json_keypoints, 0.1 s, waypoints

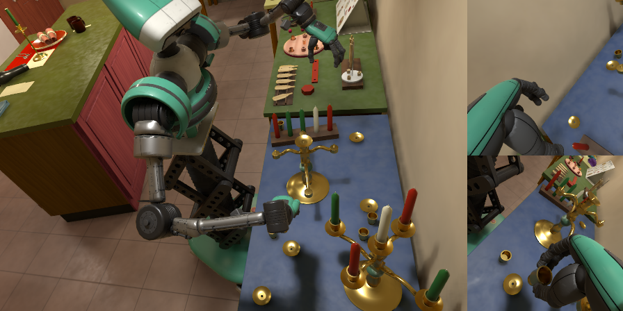R 363 -358 196, 0 -1 -100, -2 100 -1, 23, tips 15 27 124, 24 64 126, 6 66 125, -10 42 56, -22 42 51. L 479 166 399, 1 1 -100, -94 35 0, 73, tips 14 -3 124, 24 -91 126, 6 -91 125, -10 -40 66, -22 -39 59. Base. Camera 503 -861 1022, -29 65 -70, 96 20 -22
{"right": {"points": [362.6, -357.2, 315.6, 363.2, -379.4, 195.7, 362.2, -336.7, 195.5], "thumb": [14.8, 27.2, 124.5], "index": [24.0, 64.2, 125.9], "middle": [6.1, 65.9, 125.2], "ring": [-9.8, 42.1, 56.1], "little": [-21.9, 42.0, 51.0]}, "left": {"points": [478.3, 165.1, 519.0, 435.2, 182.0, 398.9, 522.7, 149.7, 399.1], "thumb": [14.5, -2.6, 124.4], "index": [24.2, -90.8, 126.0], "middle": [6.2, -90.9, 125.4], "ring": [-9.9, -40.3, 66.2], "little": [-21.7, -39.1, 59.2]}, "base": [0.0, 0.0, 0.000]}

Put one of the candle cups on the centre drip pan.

{"right": {"points": [352.2, -282.0, 352.1, 356.4, -295.3, 232.1, 347.0, -268.5, 232.1], "thumb": [16.7, 42.7, 120.4], "index": [22.9, 56.0, 123.7], "middle": [5.7, 60.0, 123.5], "ring": [-9.9, 41.9, 56.4], "little": [-21.4, 41.6, 51.2]}, "left": {"points": [479.2, 165.3, 518.9, 435.0, 182.2, 399.1, 522.6, 149.9, 398.6], "thumb": [14.6, -1.9, 124.4], "index": [24.2, -91.5, 125.9], "middle": [6.1, -90.7, 125.4], "ring": [-9.9, -40.5, 66.0], "little": [-21.5, -39.1, 59.3]}, "base": [0.1, 0.0, 0.000]}
